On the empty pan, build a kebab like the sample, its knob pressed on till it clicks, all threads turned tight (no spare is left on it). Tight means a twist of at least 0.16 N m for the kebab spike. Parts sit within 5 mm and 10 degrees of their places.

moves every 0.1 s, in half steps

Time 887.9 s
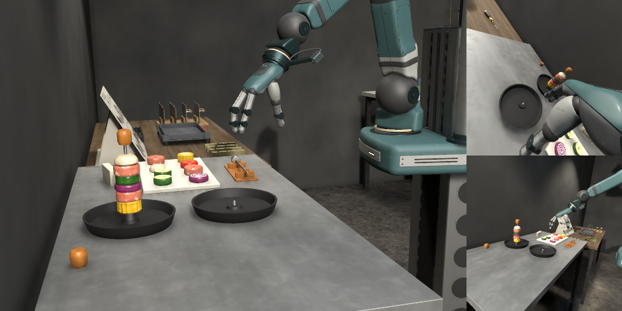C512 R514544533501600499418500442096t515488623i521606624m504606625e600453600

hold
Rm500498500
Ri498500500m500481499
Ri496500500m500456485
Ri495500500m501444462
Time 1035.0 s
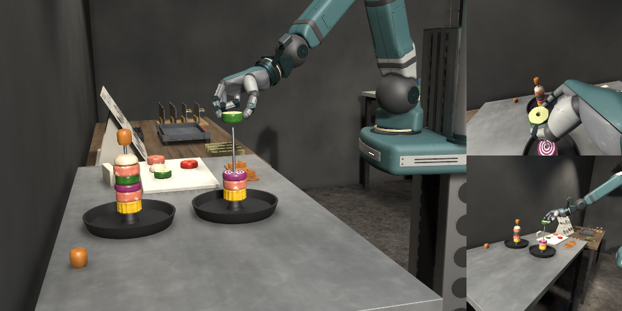C512 R499534515487564424401500517024t515519624i516573625m506545563e594455596

Rt501504500i500496500m500500501
Rm500500502
hold
Rm500499502
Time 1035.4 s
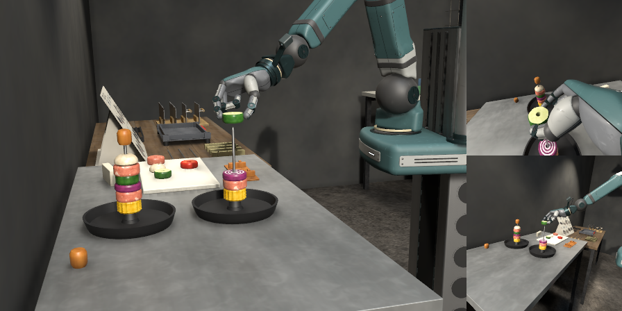C512 R499534515487564424401500516025t516519625i515573626m506545565e594455596

R500506500
R499518502
R499528504
R499532502
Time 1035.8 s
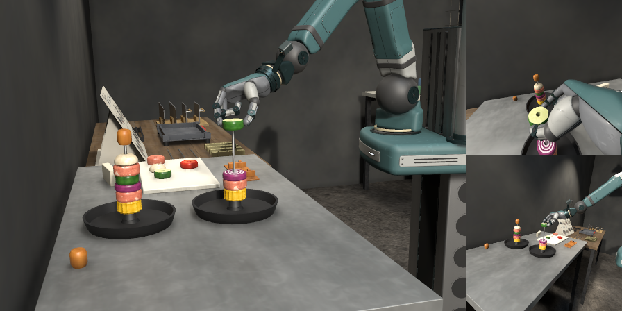C512 R499539516487564424401500517025t516519625i515573626m506544566e592455595

R500548500
R500570500
R500578500
R500574500
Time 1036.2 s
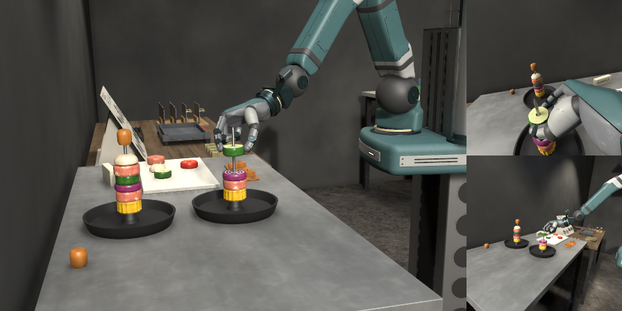C512 R499553515487564424401500517025t516519625i515573626m506544566e585459590

R501558502
R501538502
R501520502
R501508502
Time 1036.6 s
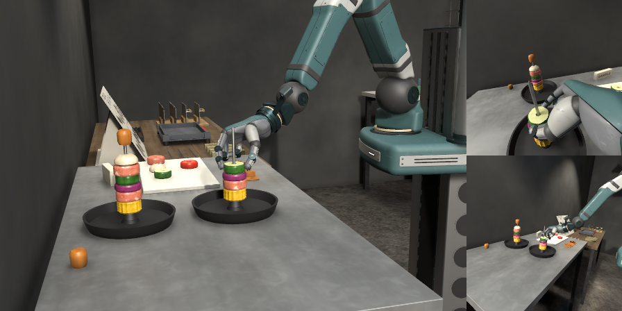C512 R499561516487564424401500517025t516519625i515573626m506544566e580462586

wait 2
Rt499504499i500497499
Rt500501500i500499500
Rt500499500i500501500
Rt500497500i500503500
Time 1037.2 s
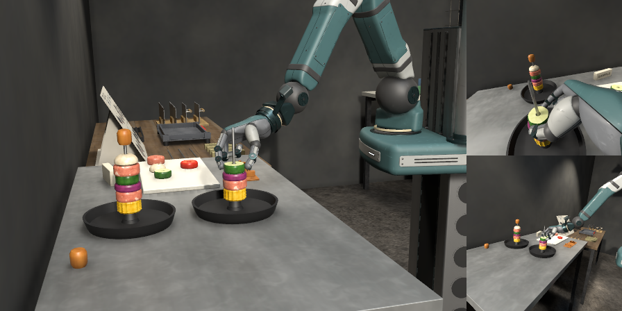C512 R499561516487564424401500517027t516518625i515574626m506544566e580462586

Rt500495500i500505500
Rt500490500i500510500m500500504
Rt500494500i500508500m500500506
Ri500504500m500500506
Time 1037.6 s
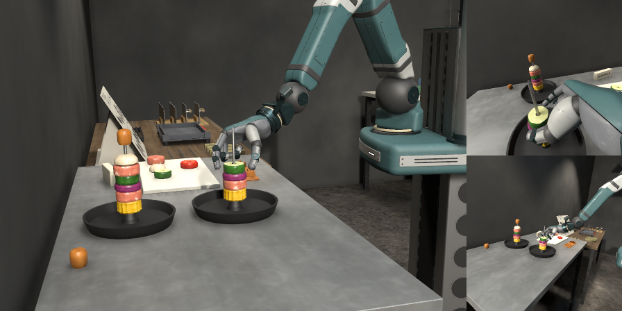C512 R499561516487564424401500517039t516510625i515584626m506543571e580462586

Rm500500504
R500500500
hold
Rm500500501
hold
R500496500
R500478500
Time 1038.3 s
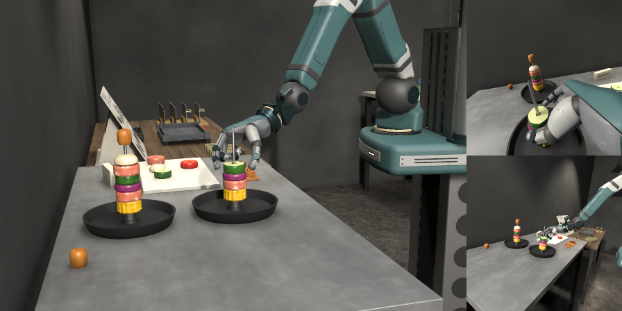C512 R499561516487564424401500517039t516510625i515583626m506543574e580462586

R500456500
R500428500
R499408502t499498500i500502500
R493410519500504500500
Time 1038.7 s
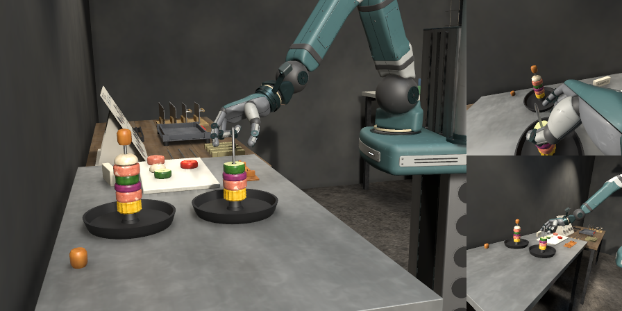C512 R499546516487564424401500517039t516510625i515584626m506543574e588457592

R483428538500508500500
R471470562500514500500t500499500
R462510581500518500500
R458528590500520500500
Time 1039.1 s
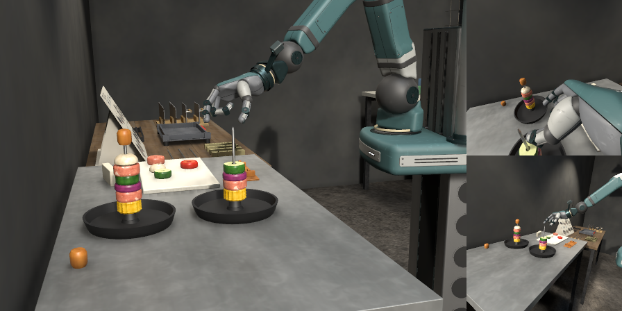C512 R493538528480563425403500526041t515508625i515585626m506543574e593455598

R458532592500520500500
R458530592500520500500
R457530594500520500500
R457530594500520500500
